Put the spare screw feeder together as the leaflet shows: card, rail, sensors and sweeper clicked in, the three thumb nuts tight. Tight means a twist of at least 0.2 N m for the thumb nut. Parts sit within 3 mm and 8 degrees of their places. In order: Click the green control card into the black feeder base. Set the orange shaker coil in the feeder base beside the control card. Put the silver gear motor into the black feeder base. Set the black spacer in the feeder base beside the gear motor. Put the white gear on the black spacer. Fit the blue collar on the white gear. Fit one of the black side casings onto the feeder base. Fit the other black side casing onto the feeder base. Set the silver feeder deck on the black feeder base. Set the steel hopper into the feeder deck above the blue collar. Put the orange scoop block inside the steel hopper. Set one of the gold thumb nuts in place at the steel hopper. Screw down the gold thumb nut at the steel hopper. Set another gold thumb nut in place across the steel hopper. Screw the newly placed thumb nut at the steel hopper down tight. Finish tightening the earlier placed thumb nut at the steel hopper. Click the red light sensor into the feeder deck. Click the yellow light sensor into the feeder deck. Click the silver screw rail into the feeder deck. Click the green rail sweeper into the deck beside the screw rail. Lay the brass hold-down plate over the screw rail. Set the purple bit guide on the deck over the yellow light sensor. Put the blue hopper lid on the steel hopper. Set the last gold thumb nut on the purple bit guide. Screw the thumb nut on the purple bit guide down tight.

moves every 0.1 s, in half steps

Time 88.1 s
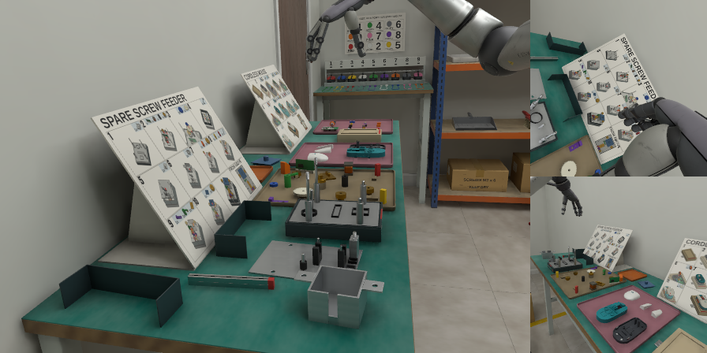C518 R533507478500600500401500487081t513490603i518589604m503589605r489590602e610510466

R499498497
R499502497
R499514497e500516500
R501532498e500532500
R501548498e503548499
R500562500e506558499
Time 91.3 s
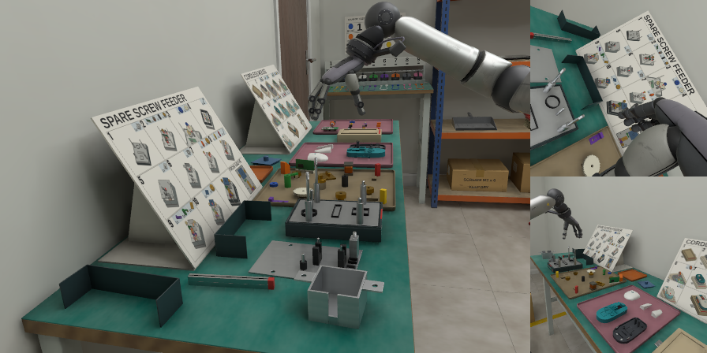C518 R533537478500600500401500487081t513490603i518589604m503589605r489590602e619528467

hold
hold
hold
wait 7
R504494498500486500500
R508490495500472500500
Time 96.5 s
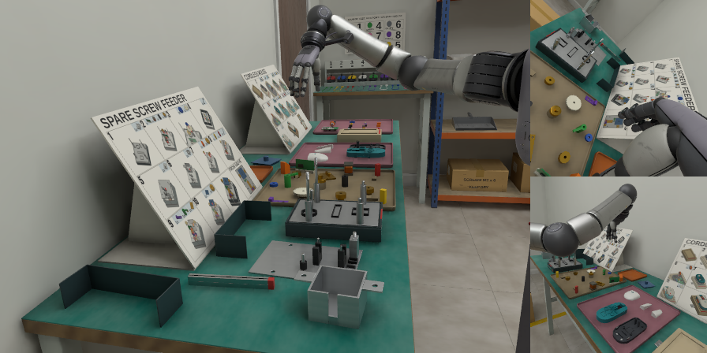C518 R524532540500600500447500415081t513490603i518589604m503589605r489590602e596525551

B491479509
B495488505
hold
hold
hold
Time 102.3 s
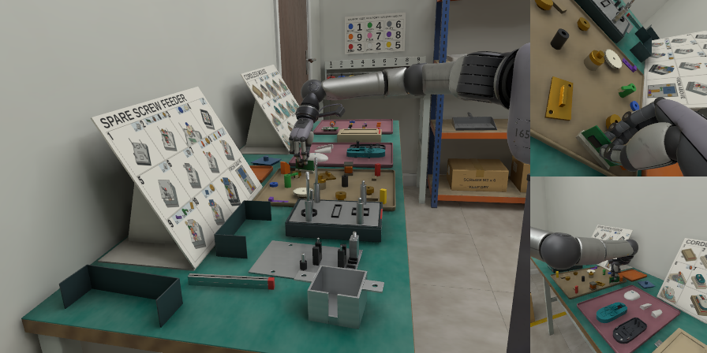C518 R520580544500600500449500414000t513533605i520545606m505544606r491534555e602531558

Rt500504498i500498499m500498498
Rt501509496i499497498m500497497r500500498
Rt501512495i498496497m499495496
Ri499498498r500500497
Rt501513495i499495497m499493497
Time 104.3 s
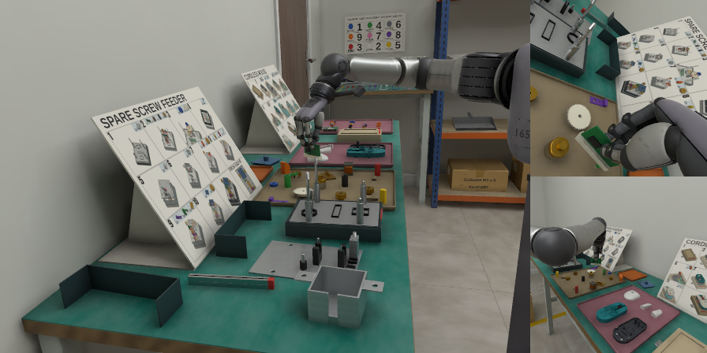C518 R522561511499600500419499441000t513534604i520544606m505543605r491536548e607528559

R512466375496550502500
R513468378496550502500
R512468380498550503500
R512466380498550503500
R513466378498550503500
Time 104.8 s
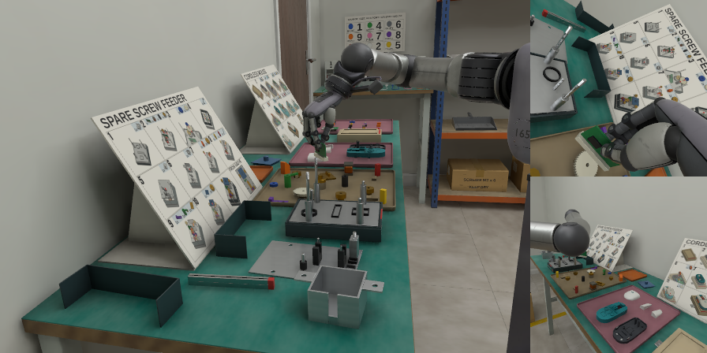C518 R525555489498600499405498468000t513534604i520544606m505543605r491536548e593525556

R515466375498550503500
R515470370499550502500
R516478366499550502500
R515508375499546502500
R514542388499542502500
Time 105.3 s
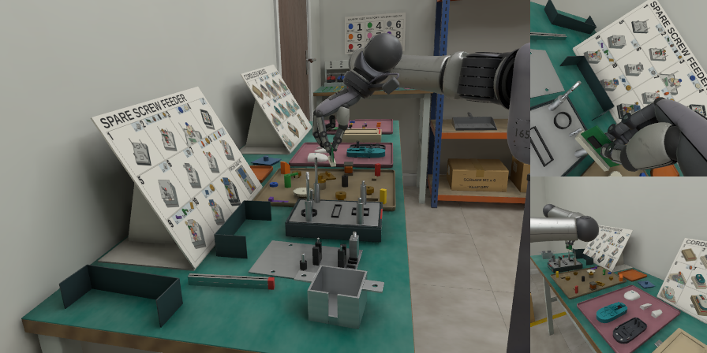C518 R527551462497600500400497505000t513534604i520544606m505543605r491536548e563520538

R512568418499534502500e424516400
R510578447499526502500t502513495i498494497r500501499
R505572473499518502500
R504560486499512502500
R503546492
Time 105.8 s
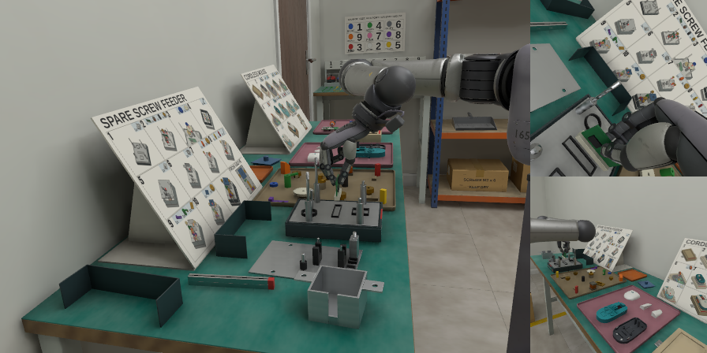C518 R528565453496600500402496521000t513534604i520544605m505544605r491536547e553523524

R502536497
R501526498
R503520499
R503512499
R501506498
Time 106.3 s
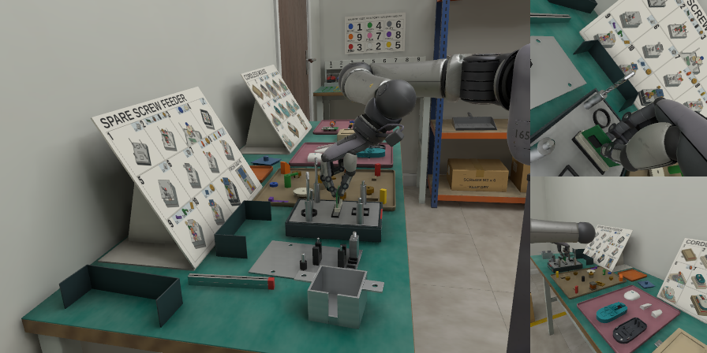C518 R529570453496600500402496521000t513534604i520544605m505544605r491536547e552525524

R501502498
hold
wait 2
R501500498505502503500
R500500500511504505500
R500502500
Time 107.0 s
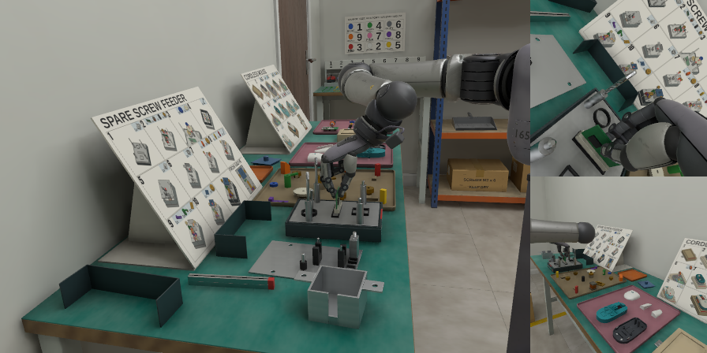C518 R528571453494600502403494522000t513534604i520544605m505544605r491536547e552525522

R500504500
R500504500
R500504500502500501500
hold
R501502498
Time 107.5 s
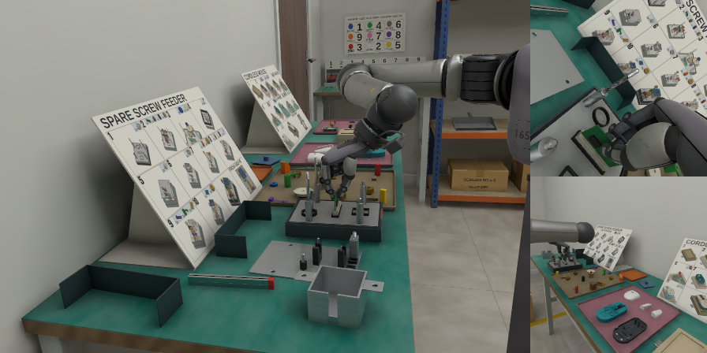C518 R528572453493600505403493523000t513534604i520544605m505544605r491536547e551526521

R501502498
R502502497
hold
R504500498
R504500500
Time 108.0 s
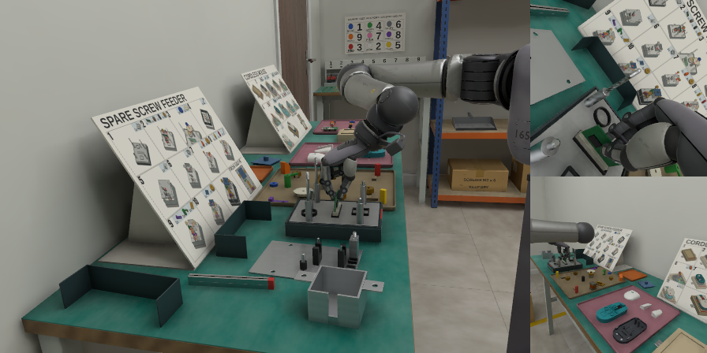C518 R528572453493600505403492523000t513534604i520544605m505544605r491536547e551526521

R503500502
hold
R499500502
R498500499
hold
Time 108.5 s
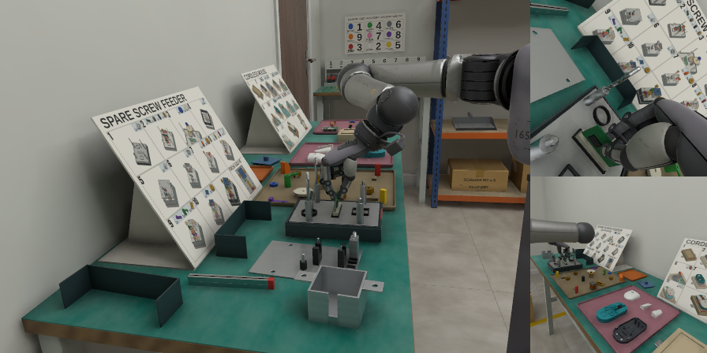C518 R528572453493600505403492523000t513534604i520544605m505544605r491536547e551526521

R500500496
R502500497
R504502498
R503504499
R501506498
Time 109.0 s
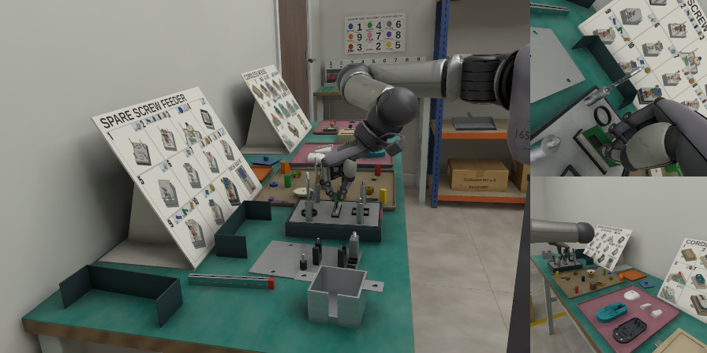C518 R528573453493600505403492523000t513534604i520544605m505544605r491536547e551526521

R501506498
R501506498
hold
hold
R502500497
hold
R502498497
R501496498
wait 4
R502498497t501507498i499496499m500496499
Rt500501500i500499500m500499500
Rt500499500i500501500m500501500
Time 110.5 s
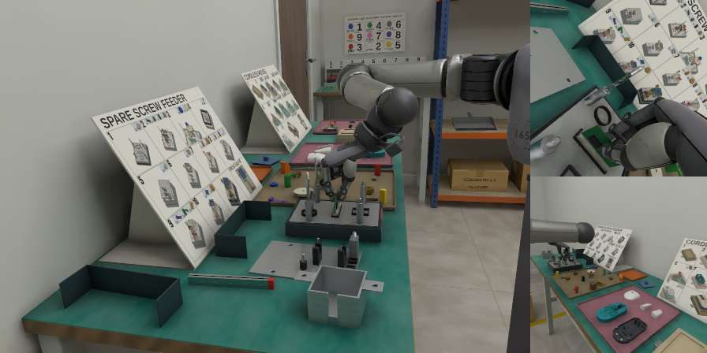C518 R528573453493600505403492523000t513534605i520545606m506544606r491536547e551526521

Rt500498499i500502499m500502499
Rt500497499i500504499m500504499
Rt500496500i500504500m500504500
Ri500504500
Rm500503500r500499504
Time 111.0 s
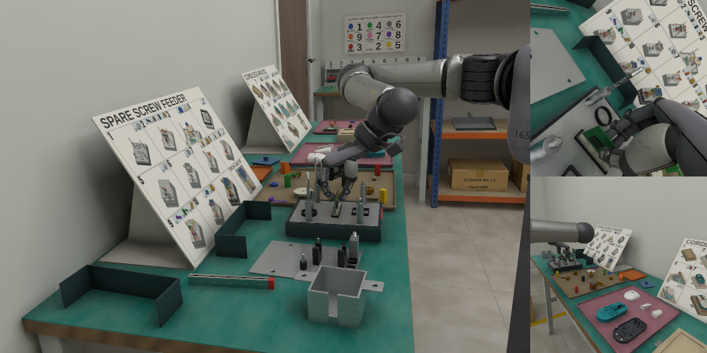C518 R528573453493600505403492523007t512529604i520549605m506549606r491536547e551526521

R500492500i500501500r500497505
R500476500r500498505
R502452501500496500500t500493500i500506500m500506500r500499504
R501426506500488500500t500485500i500514500m500514500r500500504
R498408515500476500500t500484500i500515500m500515500
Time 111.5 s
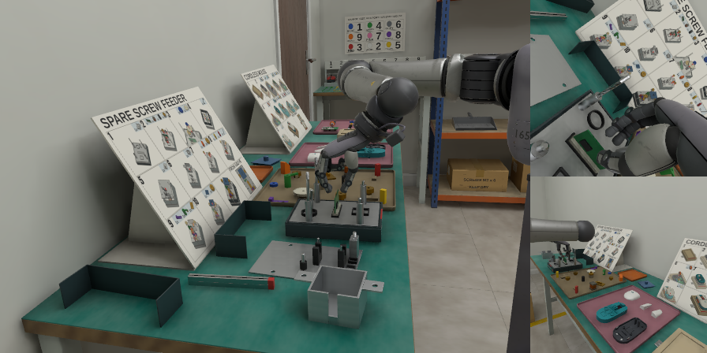C518 R528567453493600505402492521021t512523605i520556605m506556605r491534554e552523522

R494398532498466499500i500511500
R493404552498456499500
R491428575498452499500
R491458586498448499500
R495486591499448497500
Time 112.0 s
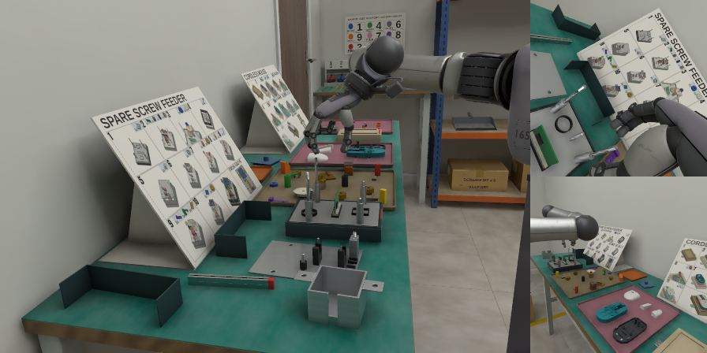C518 R526550464494600502401494492043t512512604i520567605m506567605r491534555e565520540

R497504591499448497500
R501514588501448498500
R505518586501448498500e620524564
R509518586501448498500e616518552
R512518586501448498500
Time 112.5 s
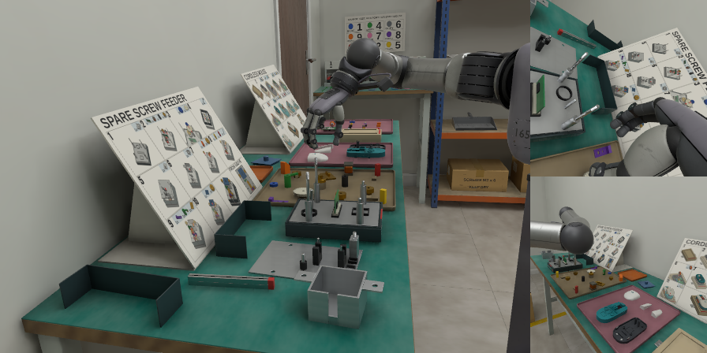C518 R527553482496600500410496457043t512512604i520567605m506567605r491534555e589525555

R515518585500448500500
R518516584500448500500
R524518586499448497500
R527518588501448498500
R533520590501448498500
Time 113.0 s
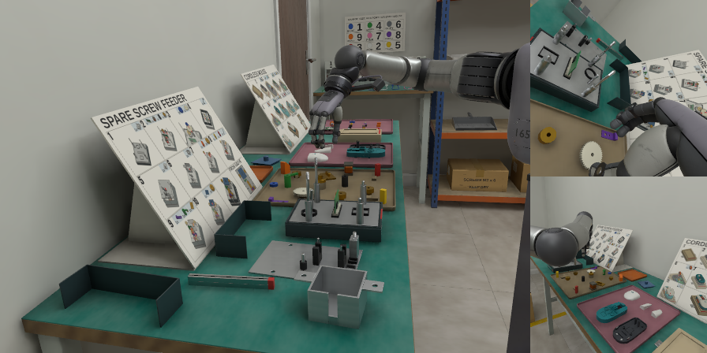C518 R531557500497600498431497428043t512512604i520567605m506567605r491534555e607528559

R537520594501448498500
R544522599502448497500
R551524603502448497500
R557530604503448499500
R560536599503454499500
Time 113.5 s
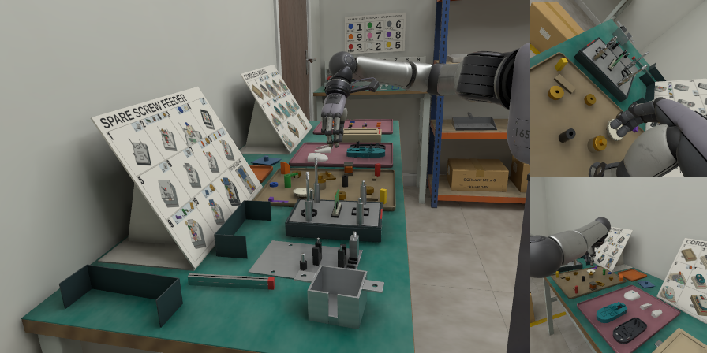C518 R539561518499600498457498410043t512512604i520567605m506567605r491534555e617532559

R554540586503462499500
R544544565501472498500
R530544542501480498500
R518538523
R508524510503494499500
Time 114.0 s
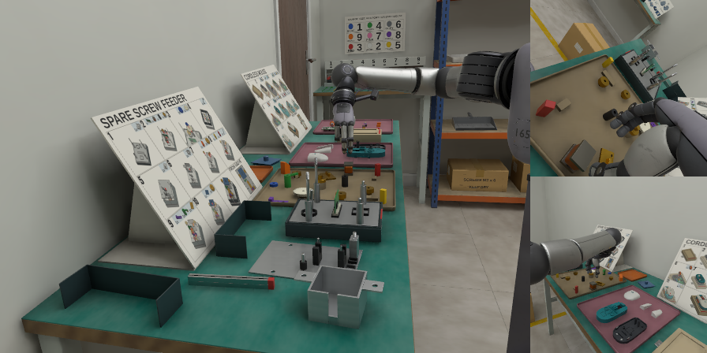C518 R548570534500600499480499402043t512512604i520567605m506567605r491534555e623534558

R503512502
hold
hold
hold
R499514497
R499526497
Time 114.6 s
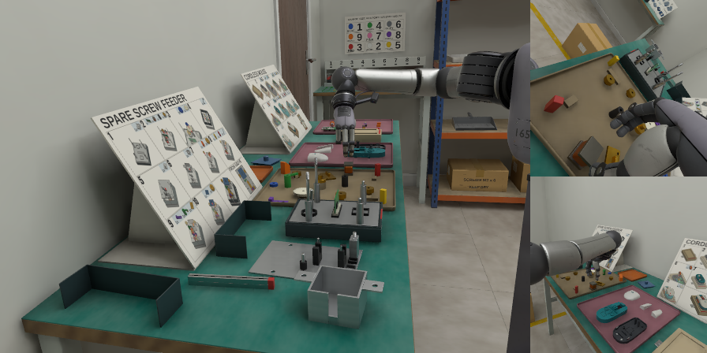C518 R549572534500600500481500402043t512512604i520567605m506567605r491534555e623534558

R499534497
R499534497
R499528497
R499522497
R499518497
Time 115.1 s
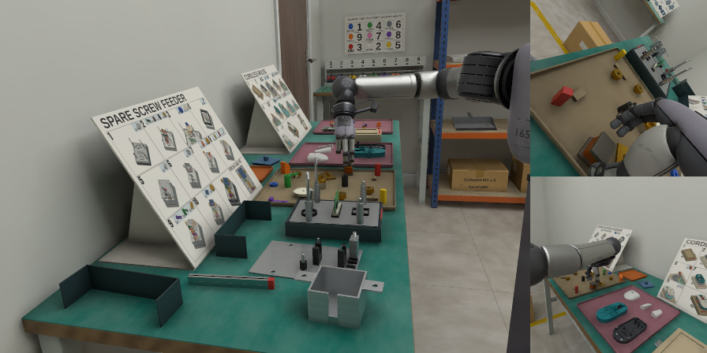C518 R549578534500600500481500402043t512512604i520567605m506567605r491534555e624535558

R499514497
hold
hold
hold
Rt500505500i500496500m500496500
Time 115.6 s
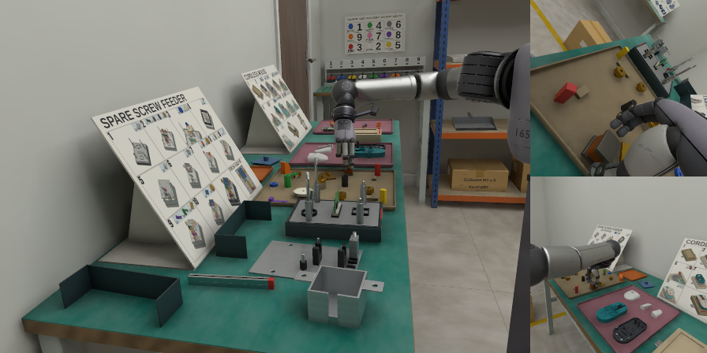C518 R549580534500600500481500402043t512512604i520567605m506567605r491534555e624535558

Rt500506500i500495500m500495500
Ri500495500m500495500
Rt500505500i500495500m500495500
Rt500504500i500495500m500495500
Rt500504500i500495500m500495500
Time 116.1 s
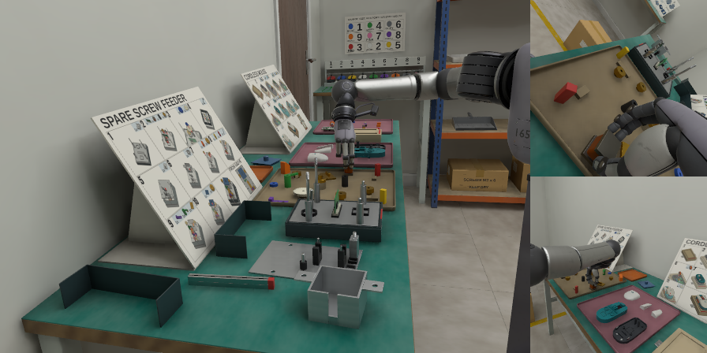C518 R549580534500600500481500402028t512519605i520559605m506558605r491534555e624535558

Rt500499500i500495500m500495500
Rt500499500i500495500m500494500
Rt500504499i500499500m500498499
Rt501511498i500499499m500498498r500500499
Rt501516497i499497499m499497498r500500497
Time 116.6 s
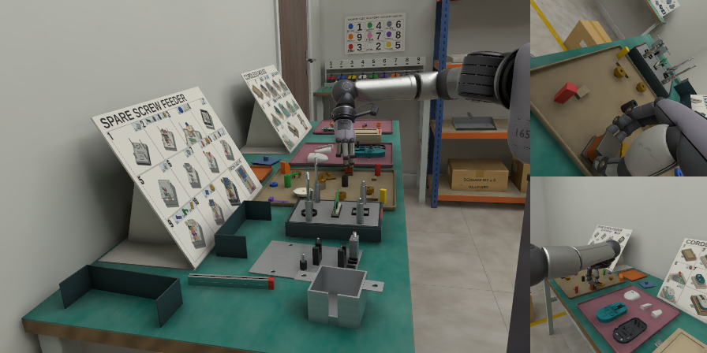C518 R549580534500600500481500402025t512520604i520557605m506557605r491534555e624535558

Rt501515497i499495499m499495498
Ri499494499m499493498
Ri499493498r500500498
Rr500500498
Rr500500498
hold
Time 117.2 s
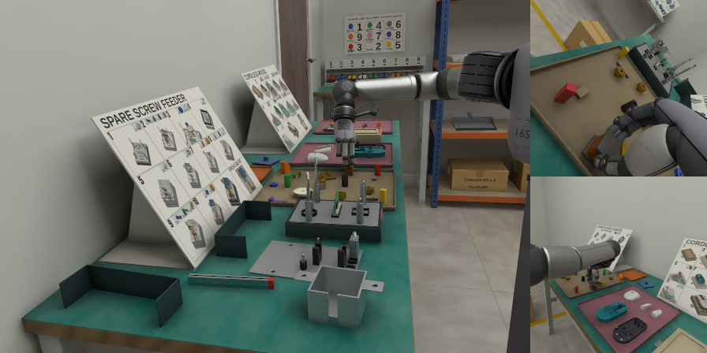C518 R549580534500600500481500402024t513521605i519557605m505556605r491534551e624535558

Rr500501498
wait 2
R499486497501498498500r500501498
R500472493501494498500
R498460477500488500500
R496454457500482500500
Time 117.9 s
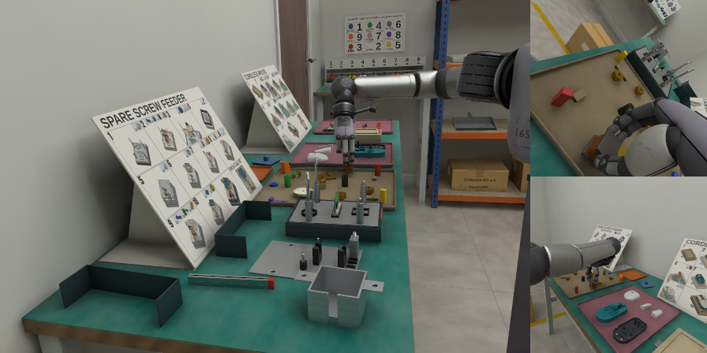C518 R548577533500600500483500401024t513521605i519557605m505556605r491536547e623535558

R493452429500472500500
R488454407500464500500
R487458393500456500500
R488462391500452500500
R490466392500450500500
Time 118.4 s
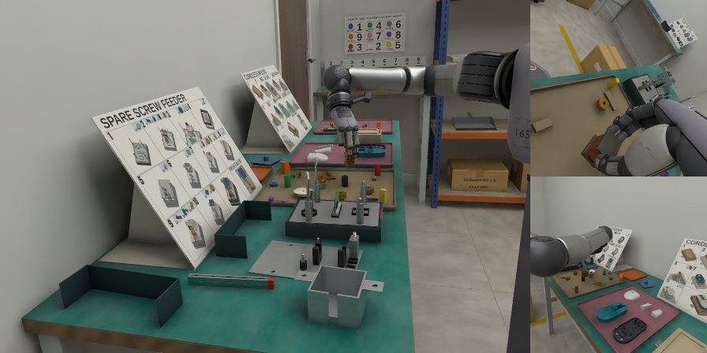C518 R546569516500600500508500400024t513521605i519557605m505556605r491536547e611532559

R489470397500448500500
R489472401500448500500
R490472404500448500500t500513497
R490472406500448500500
R492474408500448500500
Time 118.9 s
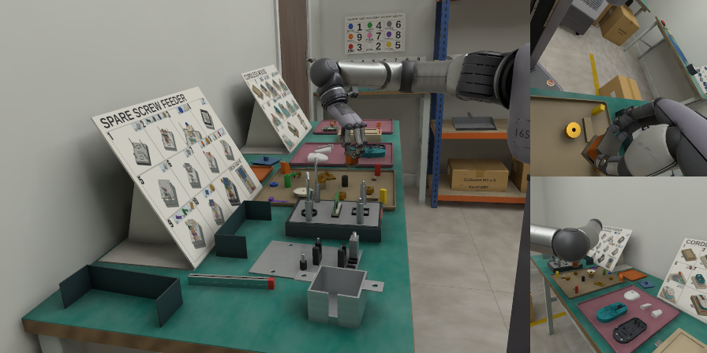C518 R544563496500600501543500410024t512520605i519557605m505556605r491536547e592528556

R492474408500448500500
R492474408500448500500
R490472406500448500500
R491472405500450500500
R491472402500450500500
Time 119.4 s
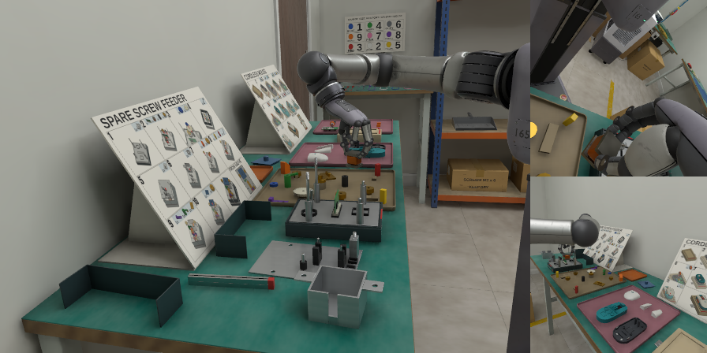C518 R542558480500600501570500429024t512520605i519556605m505556605r491536547e571521545

R491474398500448500500
R490484392500448500500
R489502389499450502500
R492530403499454502500
R494552423499462502500
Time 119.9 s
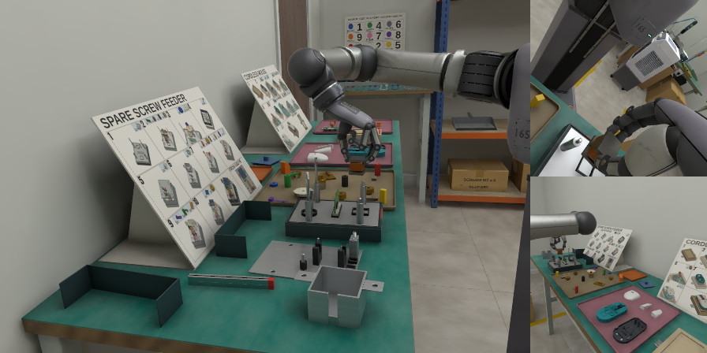C518 R539556457500600501592500461024t512520605i519556605m505556605r491536547e554515525

R498562451500470500500
R498560473500480500500
R501550487500488500500
R502538494499494502500
R502528497
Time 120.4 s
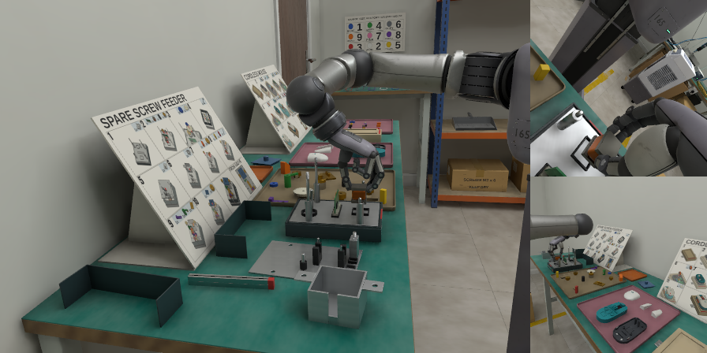C518 R539568450500600501597500475024t512520605i519556605m505556605r491536547e549518517

R503520499e498514499
hold
hold
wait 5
R503498499
hold
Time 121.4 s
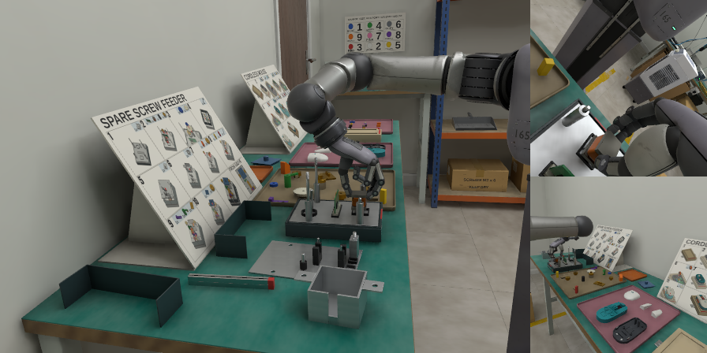C518 R539571450500600501597501476024t512520605i519556605m505556605r491536547e549519517

hold
hold
R504498498498502499500
R507500497498504496500
R507502497
R504504498
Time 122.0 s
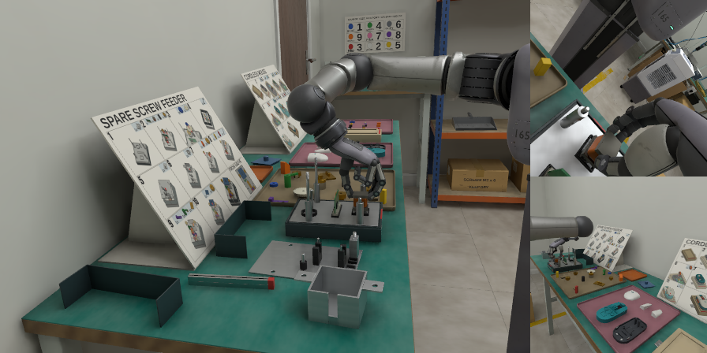C518 R540571450501600500597499474024t512520605i519556605m505556605r491536547e550520518

R503504499
hold
R503502499
R503502499
R501502498
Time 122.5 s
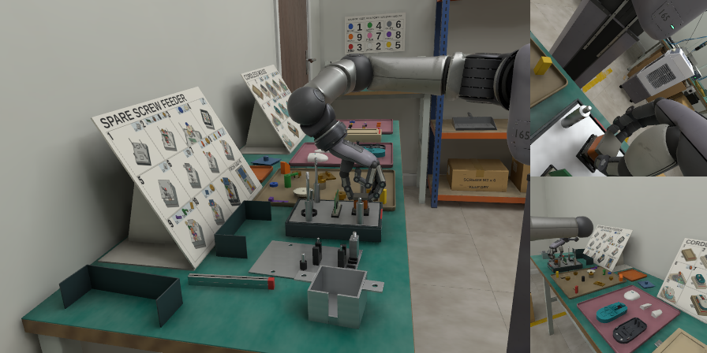C518 R540572450501600500596499474024t512520605i519556605m505556605r491536547e550520518

R502500497
hold
R504500498
R504500500
R503500502
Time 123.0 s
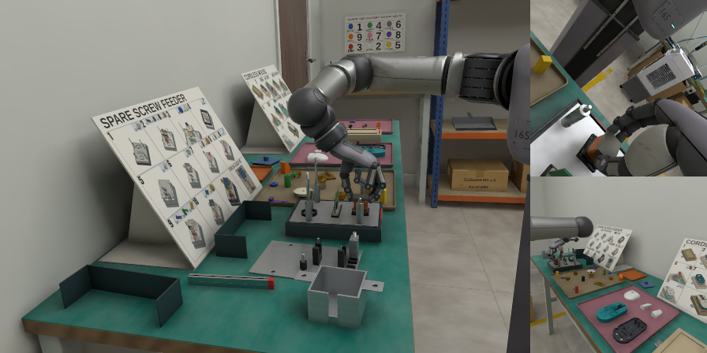C518 R540572450501600500596499474024t512520605i519556605m505556605r491536547e550520518

hold
R500498500
hold
R499498497
hold
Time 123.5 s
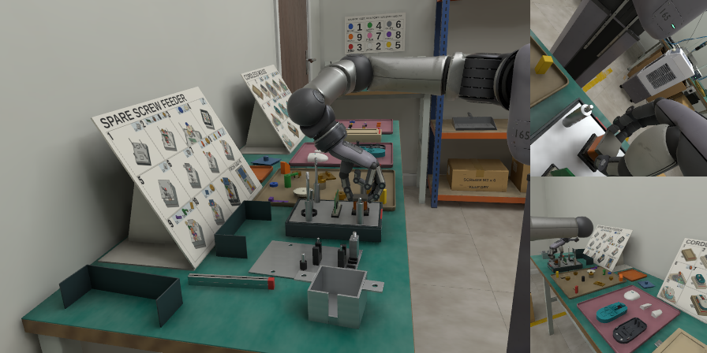C518 R539572450501600500596499474024t512520605i519556605m505556605r491536547e550520518

R503500499
R503502499
R503504499
hold
hold
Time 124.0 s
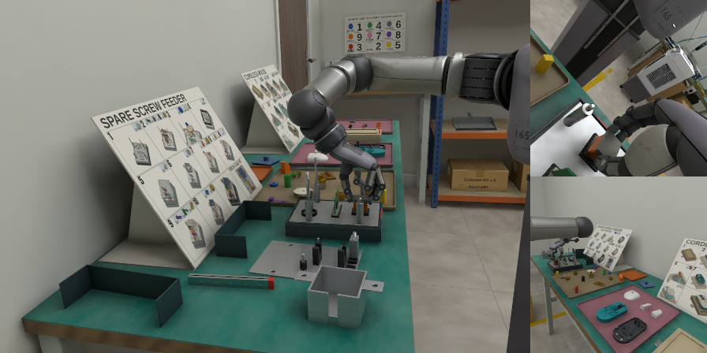C518 R539573450501600500596499474024t512520605i519556605m505556605r491536547e550520518

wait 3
Rt500507499i500497500m500497499
Rt500499500i500499500m500499500
Rt500498500i500501500m500501500
Rt500497500i500503500m500503500
Rt500497500i500504500m500504500
Rt500496500i500505500m500506500r500499502
Rt501497500r500499504
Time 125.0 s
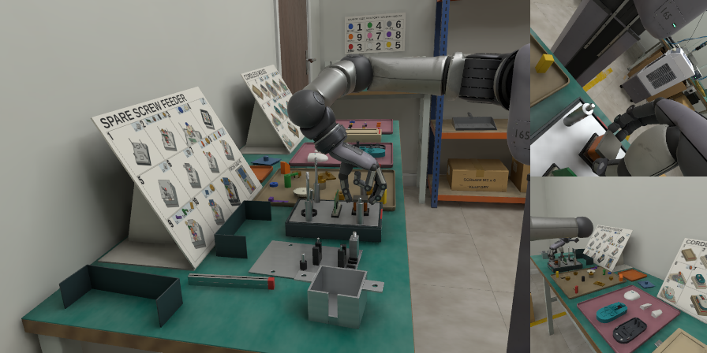C518 R539573450501600500596499474033t512516605i520561605m505561606r491536547e550520518

Rt501499500r500498505
Rr500499505
Rr500499504
R503490499r500500503
R503474499500502500500
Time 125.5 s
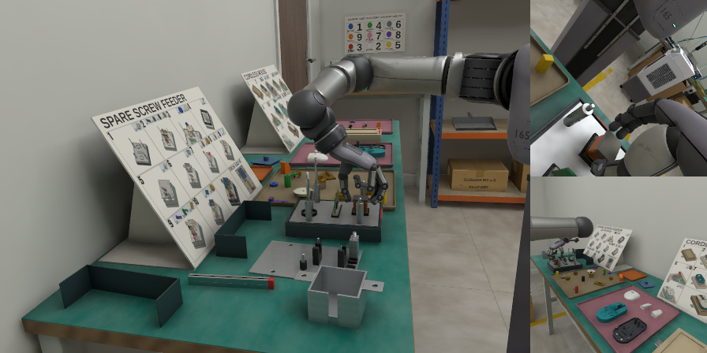C518 R540573450501600500596499474036t512515605i520563605m505564606r492534554e550520518

R502454504500512500500
R500438512500524500500
R496436526502536501500t500497500i500503500m501502500
R493444541502544501500
R491462551500546500500
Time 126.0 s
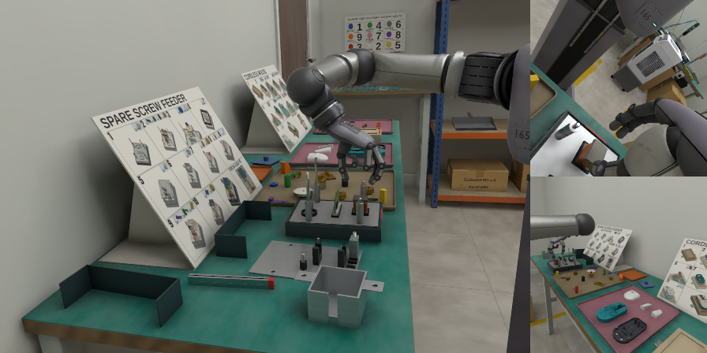C518 R539563454501600500591499458040t512513605i520565605m505565606r491534555e553517524

R488478556500548500500
R488492556500548500500
R489502555500550500500
R490508553500550500500
R491512551500548500500
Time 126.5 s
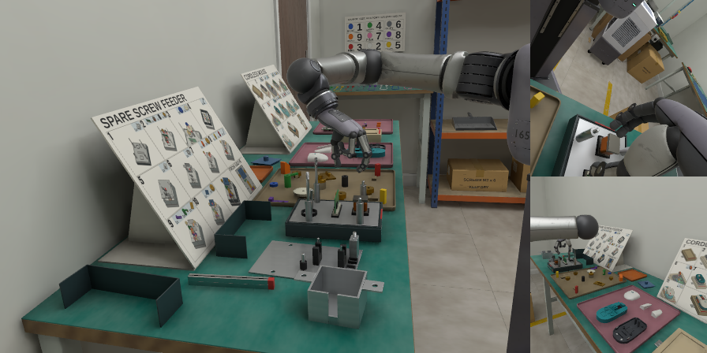C518 R536561465501600499571499430041t512512605i520566605m506566606r491534555e563519537

R490512550502548501500
R491512549502548501500
R492512547502548501500
R492512547500548500500
R492512547500550500500
